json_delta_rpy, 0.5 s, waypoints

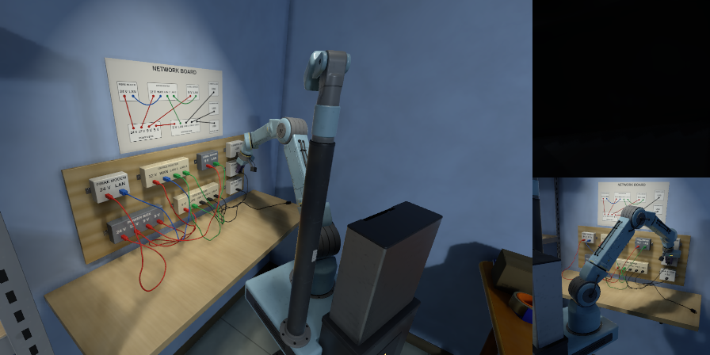R 691 -25 1059, 39 16 -91, 38 -93 0, 19. Base. Camera -395 556 1496, 76 -54 -36, -56 -83 6

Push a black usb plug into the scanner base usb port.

{"arm": {"position": {"x": -4.2, "y": 0.0, "z": 3.7}, "rotation": {"roll": 0.0, "pitch": 0.0, "yaw": -0.4}, "grip": 0.34}, "base": {"forward": 0.0, "left": 0.1, "turn_left": 0.0}}
